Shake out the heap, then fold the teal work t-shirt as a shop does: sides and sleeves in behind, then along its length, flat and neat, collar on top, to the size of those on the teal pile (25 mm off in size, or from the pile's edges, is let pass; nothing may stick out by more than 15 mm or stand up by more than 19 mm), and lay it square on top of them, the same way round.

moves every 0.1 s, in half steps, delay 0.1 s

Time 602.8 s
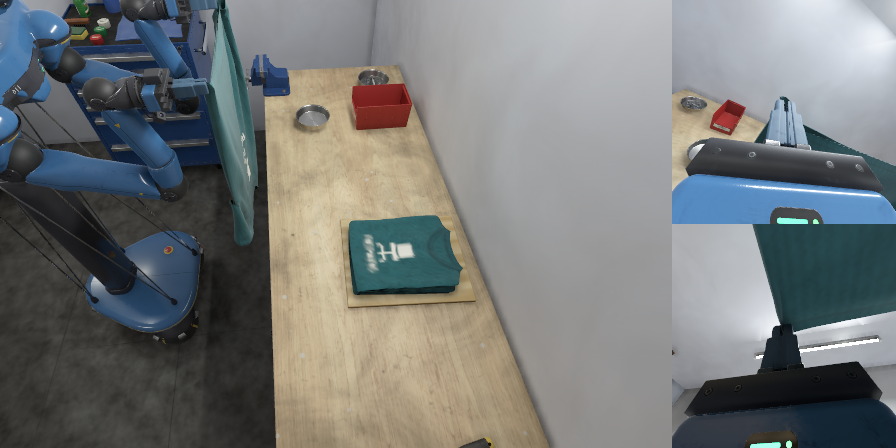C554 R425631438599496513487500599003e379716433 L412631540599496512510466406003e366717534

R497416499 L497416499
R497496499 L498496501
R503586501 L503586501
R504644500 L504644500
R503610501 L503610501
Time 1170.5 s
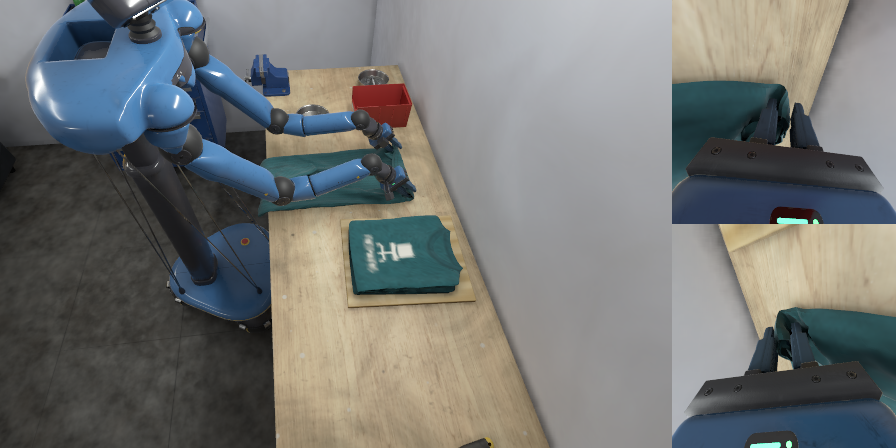C554 R575774481573568509432573492023e456744453 L567774539572568509568427509022e445741538

R519500502 L520500504501500497500
R519502502501500497500 L520500504501500497500
R519500502501500497500 L520500504500500496500
R519498502501500497500 L519500502
R521498503500500496500 L519498502501500497500
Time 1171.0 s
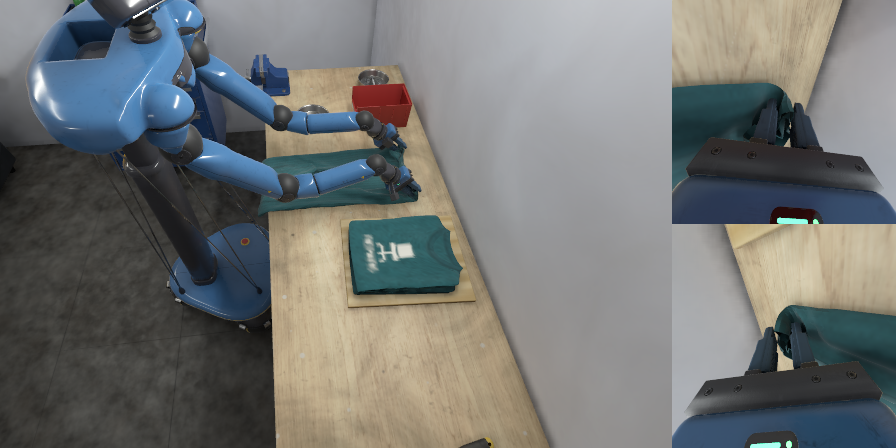C554 R580774482574566509434575492023e460741454 L573775540574566509566425509022e449737538

R521498503500500496500 L521496503502500495500
R521496503502500495500 L521498503
R521496503502500495500 L521496503500500496500
R521496503500500496500 L521496503499500494500
R519498502500500496500 L520498504500500496500
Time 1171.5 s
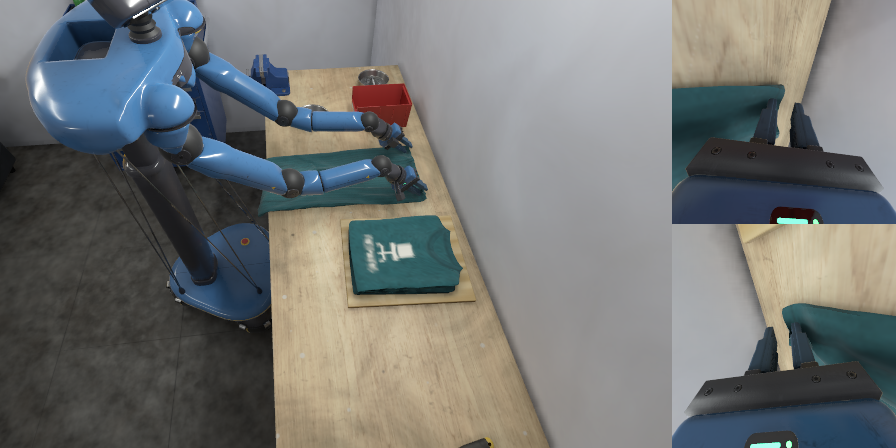C554 R587774482577563510437578493023e464736454 L579774540577563510563422508022e454732538

R512496501 L512498503501500497500
hold
hold
hold
hold
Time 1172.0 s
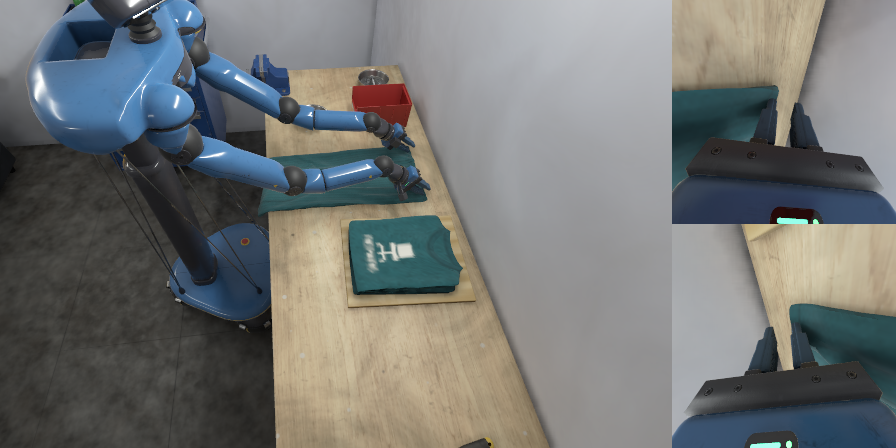C554 R589774483578562510439579493023e466733455 L581774541578562510561421508022e456728538

R500500500
R500492500500500500505 L497490499500500500506
R497474499499500503500 L496474500499500503500
R491456500500498504516 L490456498500500504516
R484440499498498505500 L484440499500500504500
R474434497499500507523 L474434497497502508521
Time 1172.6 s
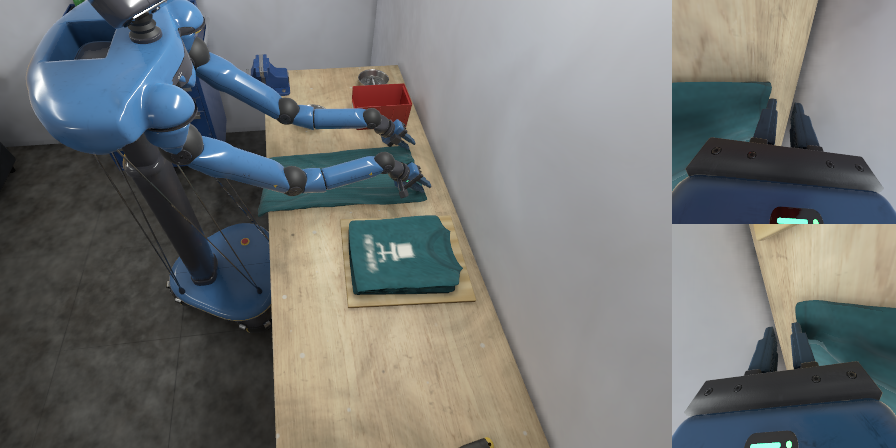C554 R588769483577563510437578492023e466734455 L580768541577563510563422508025e455730538

R463436498502500513500 L465434497495502512500
R454442496503500514507 L455442495493500512507
R446444493503500514500 L446446495494500514500
R441450493503500514508 L439448494494500514508
R438454492505500515500 L437454495494500514500
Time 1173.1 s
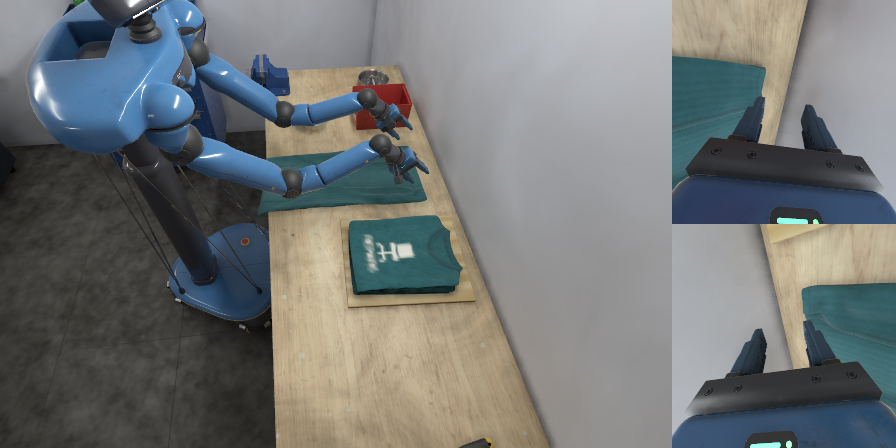C554 R577752481570571511430571493053e463737454 L570752539570571506570429511052e452734539

R435458494503498516509 L435460494494500514510
R432462493503498514500 L433462495494500514500
R437472495503500514505 L439470494495502512505
R452480497502500513500 L452478497495502509500
R470488499 L468488498497500508500
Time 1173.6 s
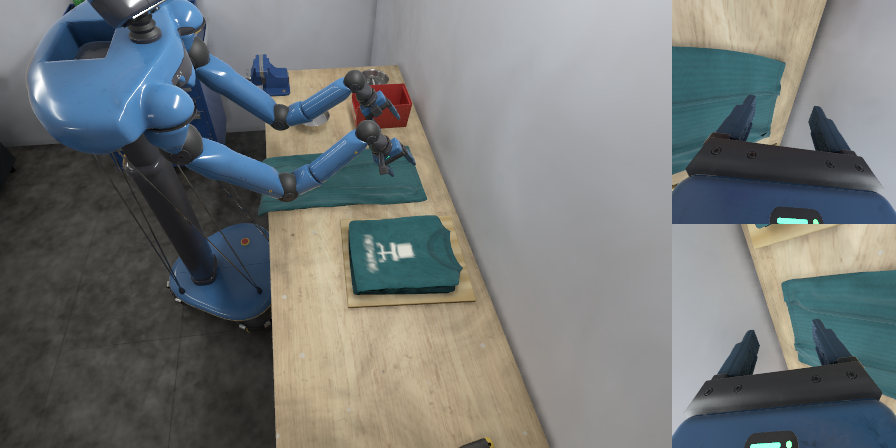C554 R560741479560579514421561495075e461740453 L552741538562579501578439514075e449738539

R487496500
R497500499501500502500
hold
hold
R499498498 L500502496496496500500
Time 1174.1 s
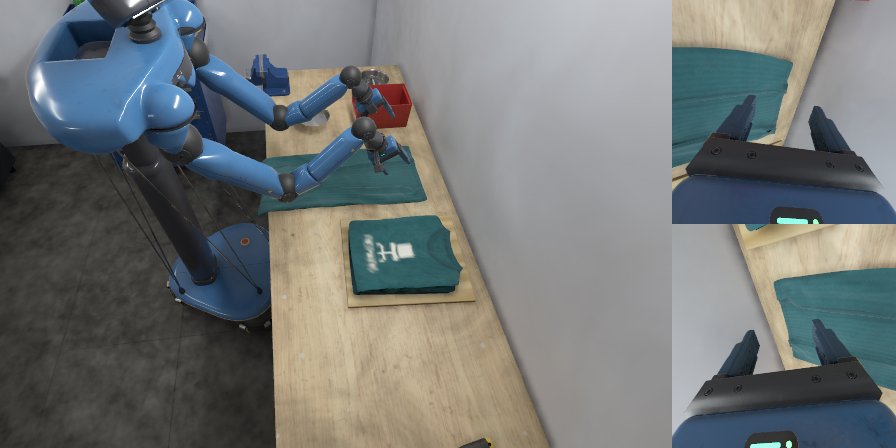C554 R556739479557581515419559495075e460740453 L548739537559581500580442515075e448738539

R497498495 L503504492489490501495
R496498493 L505508487484484503500
R497500490500500500497 L507510483479480503492
R498500487 L508512480478478504500
R497498488500500500496 L508512480478478504500
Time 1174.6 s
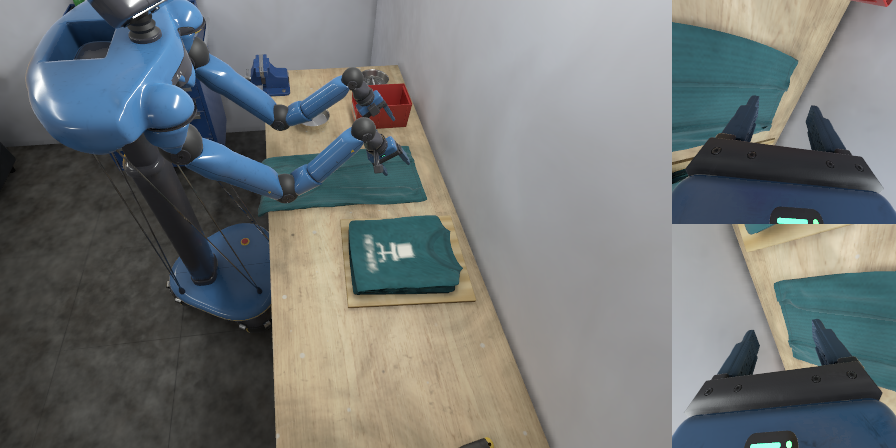C554 R555739478558580515419559495075e460740452 L549741535558582498578446531067e449737539

R495498489 L507512479477478502500
R497498488 L506512479477478502495
R497498488 L507512479478478504500
R497498488 L509512478478480504497
R496500491 L508514476477480502500
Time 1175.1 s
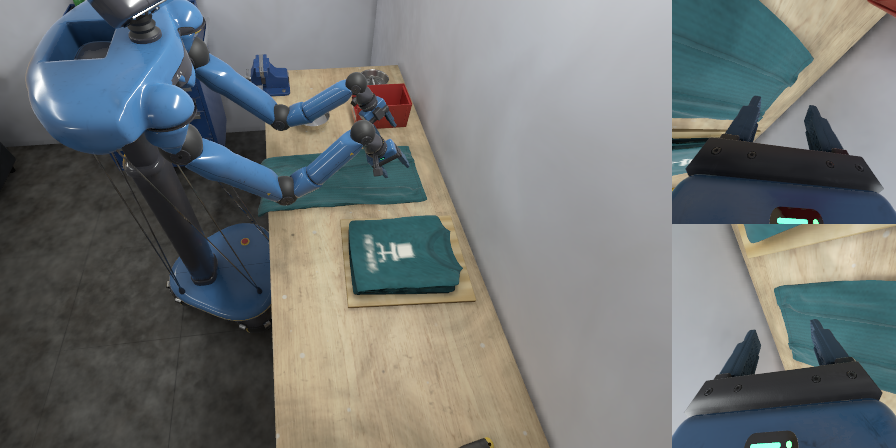C554 R555739474558580515419559495071e460741451 L552745529556583492570458557063e450736538

R496498491500500500497 L508514476477478502497
R496498491 L506516477476478505500
R497498490 L509514478478478504497
R497498490 L509514478478478504500
R497500490 L508514476477478502497
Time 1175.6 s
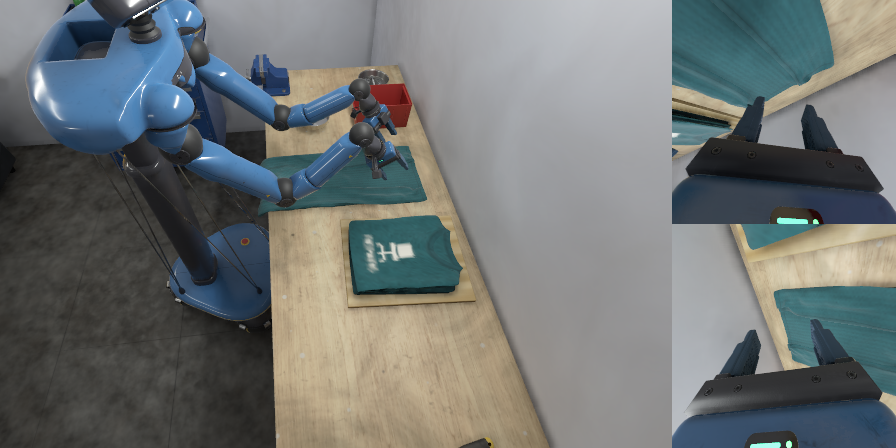C554 R554739472558580515419559495071e459742449 L554749523555582485557476578053e450736537

R496500491501500502494 L508516476478478504500
R496500491501502502493 L510516475478480506497
R496498491503502501500 L509514473477480507500
R494500492503502501500 L509516473477480507500
R495500494504502500500 L508516471478480509500
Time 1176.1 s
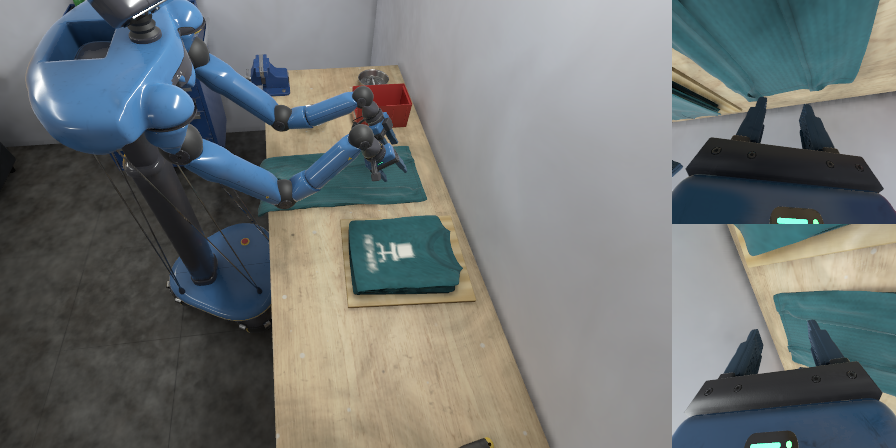C554 R553739469557581515419558496064e459742448 L557754516555581479540497591047e451735535

R496500493504502500497 L508516471478480509495
R496498491503504501500 L508518471478480509500
R496498491503504501500 L509520473478480511497
R496498493504502500500 L511518472478480509500
R495500494504502500497 L510518471478480509500
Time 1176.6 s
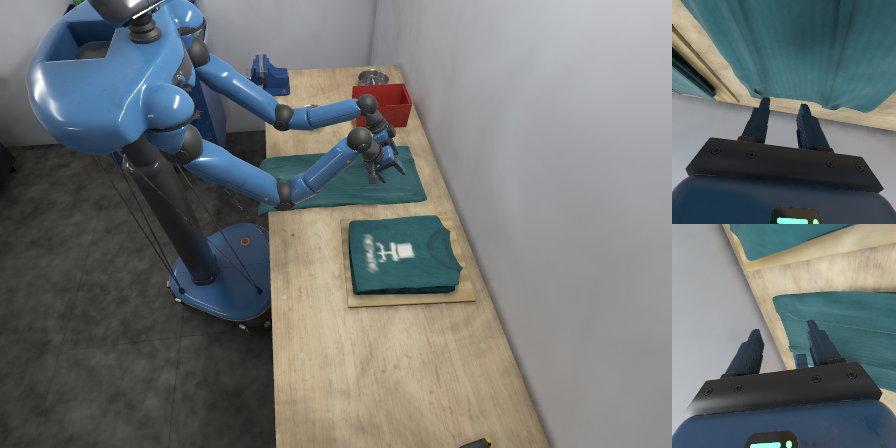C554 R552739467557581516418558500061e458743447 L560759508552580472521520596039e452733533

R496500495505502502500 L509520469478478509500
R496498495504502503500 L508520467478478509495
R496498493503504501500 L509520469478480509500
R495500494 L510518471478482509500
R496500495503502501500 L508514476483484506500
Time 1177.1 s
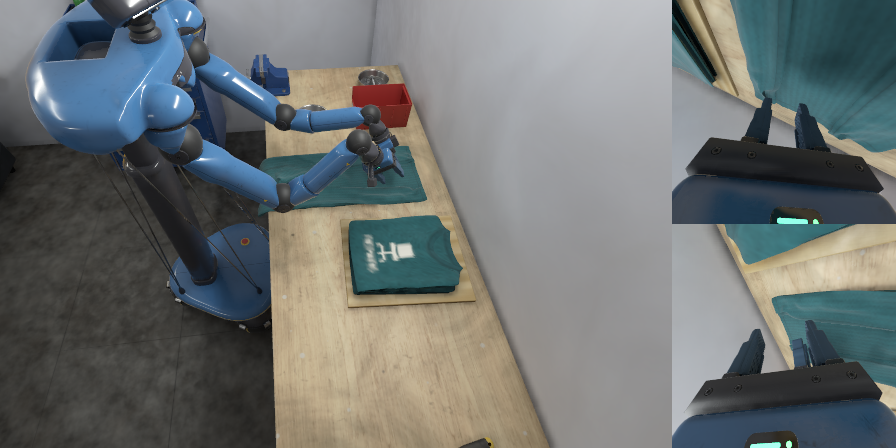C554 R551739465557580518418557505058e458744445 L563765499552578465499541591034e454730531

R496500497 L506510481488488503500
L502506490493494504500
R499500498
hold
R498498501502500499500
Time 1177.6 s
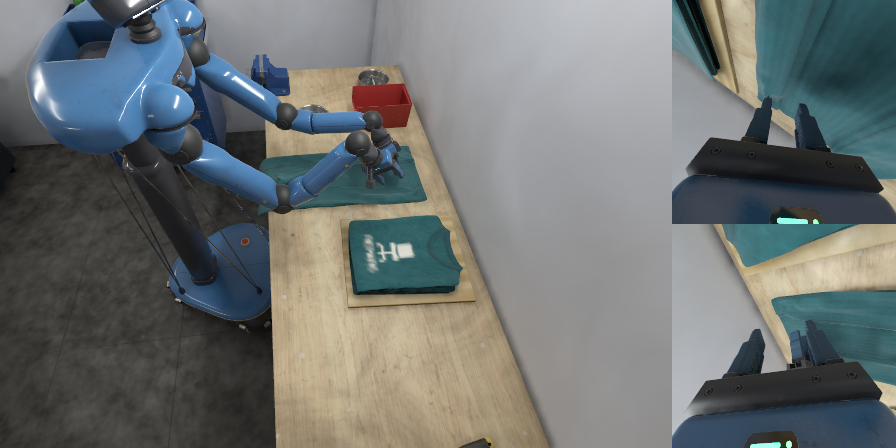C554 R550739465556581518418556506058e458744445 L564767495552577462489550586034e455729530

hold
hold
R500500500 L505502493
L512506488
L515510481
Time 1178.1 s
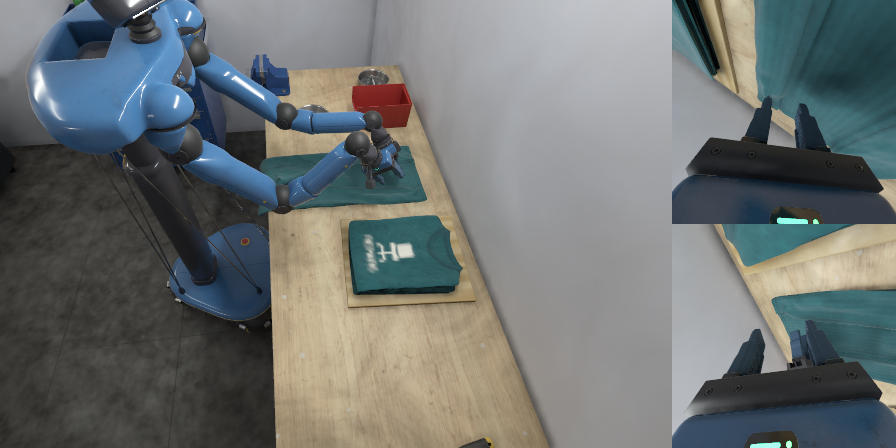C554 R550739465557580519418557507058e457745444 L565768495552577462489550586034e455728530

L516518479501500497500
L515522481
L509524487
L505520491
L502518495
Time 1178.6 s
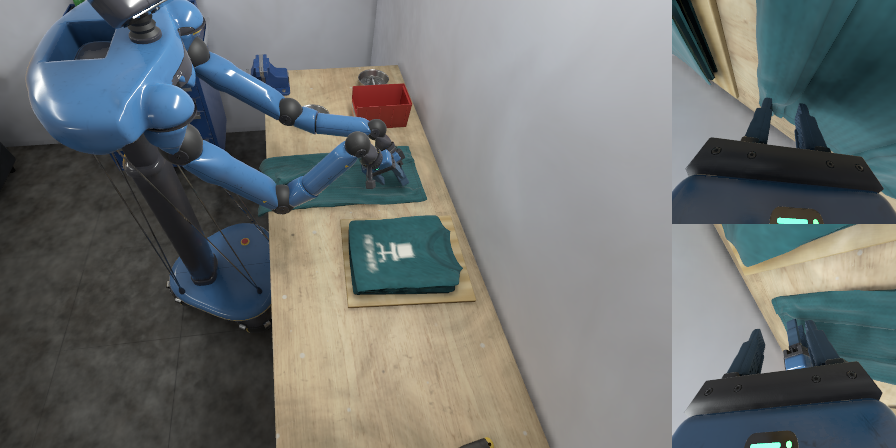C554 R550739465557580519418557507058e457745444 L569773490553576462490550586034e459721527

L501508497
L499502498
hold
hold
L499500498501498502491
L500502496499498503481
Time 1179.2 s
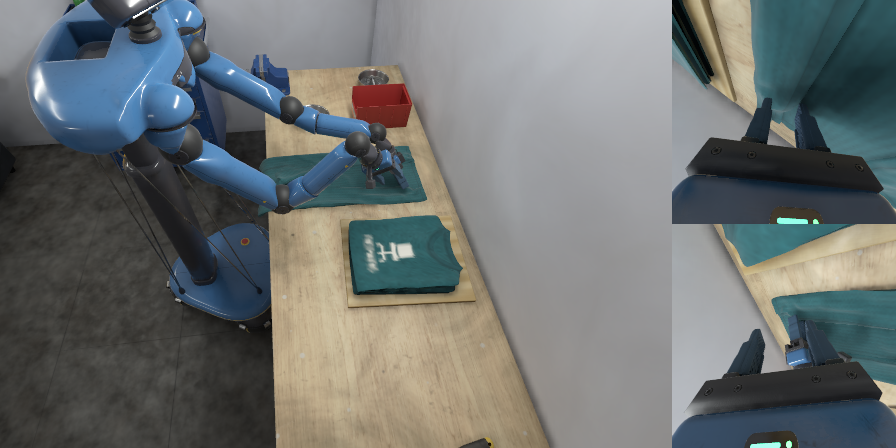C554 R550739465557580519418557507058e457745444 L569775489553576462490550586034e460719526

L500504496
L500504500500500500466
L499506503
L498506505
L498504505
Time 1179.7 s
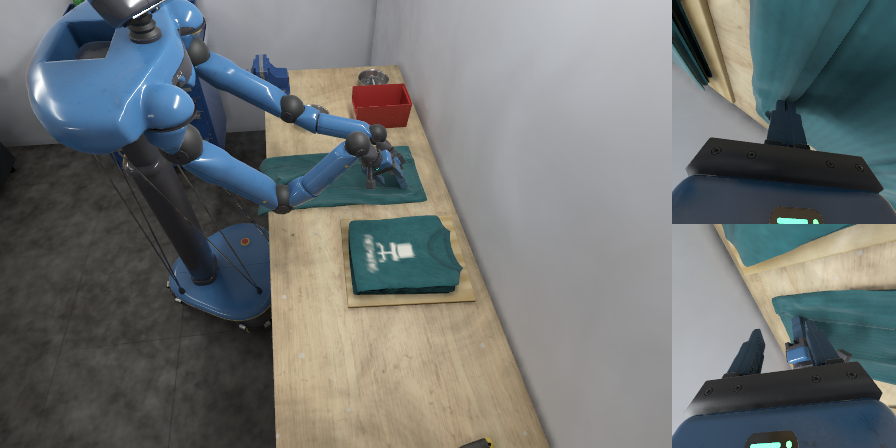C554 R550739465557580519418557507058e457745444 L569777489552577462488550586002e461717526

L499502503
hold
hold
hold
R503500501503506501497 L497484508502500499510
R507500501508512503495 L494468516505500497511
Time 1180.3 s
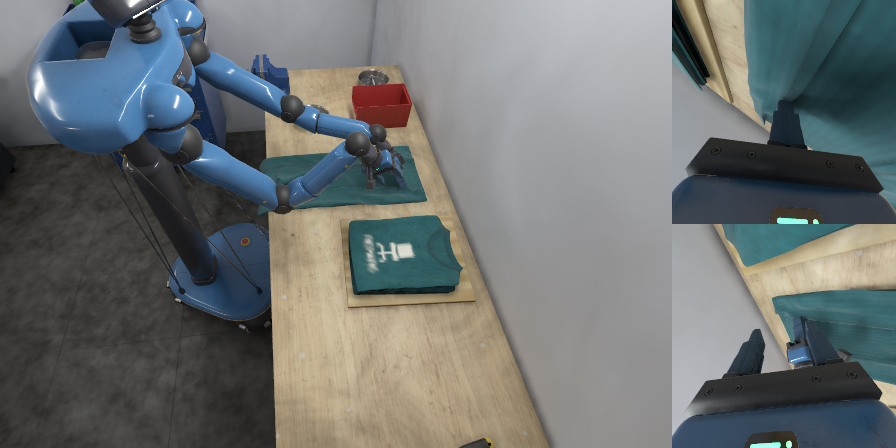C554 R550739465557580519418557507058e457745444 L569777489552577462488550586000e461718526

R511502504512518503500 L493454526508498498500
R515502504517524503500 L492448533510498497516
R519504506519526502497 L493454537511500495500
R520506508519526502495 L494464538513500494510
R520508510520524499500 L500468540513500494500
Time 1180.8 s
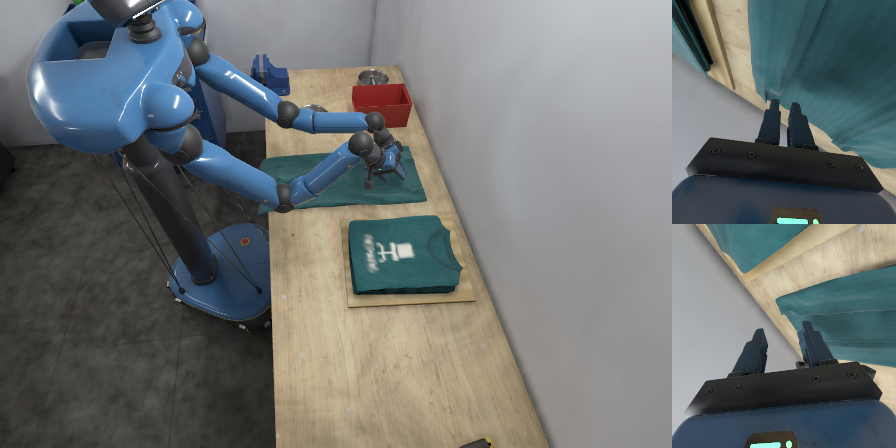C554 R554740466558579518420552529050e458744445 L567766497555578469489544589016e456726529

R521508512520524499500 L502472541514502493503
R523510515521524501500 L504474540514502493500
R524512517521524501496 L506476539514502493503
R523514520521526501500 L507480541514502493500
R525516519520526499500 L507484541514502493504
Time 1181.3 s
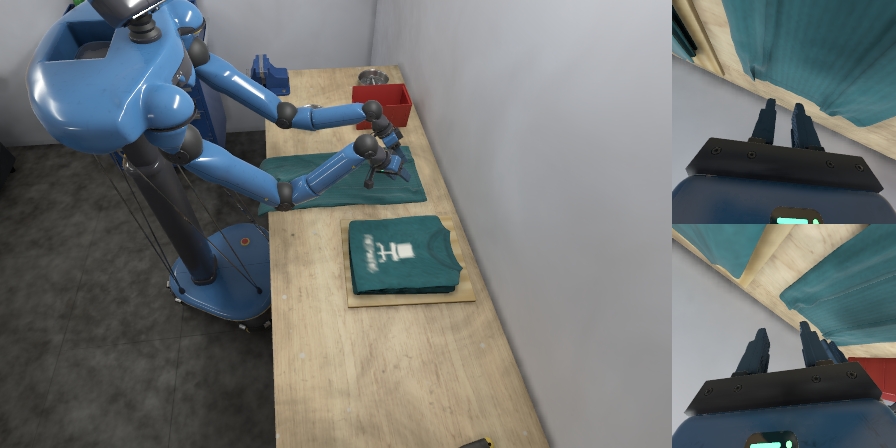C554 R560743469562576519429543556044e459743446 L568758508560577478493532594025e455729531

R528516520518524500500 L509488540514502493500
R528518522521524501497 L509492540514502493500
R530520525523522502500 L510496539515506490500
R533524526523520502500 L510500539514508489505
R538526528525518501500 L512500539514510489500
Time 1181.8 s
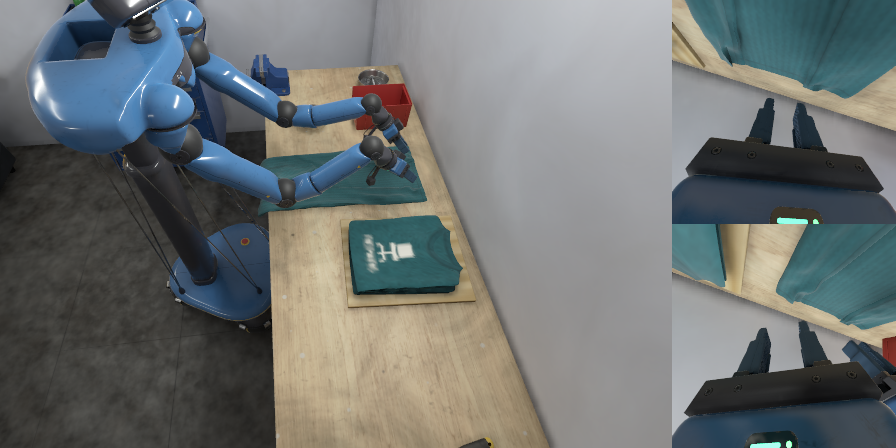C554 R568748475565573519444529578041e460741449 L570755519565575487498519598029e455730534

R540530532526518503497 L514500538515510490500
R543534533526518503500 L517502539515510490500
R543536533525518501500 L518502538514510489504
R536530527521514501500 L515504531512508492500
R526520521514510502500 L509504522508506494500
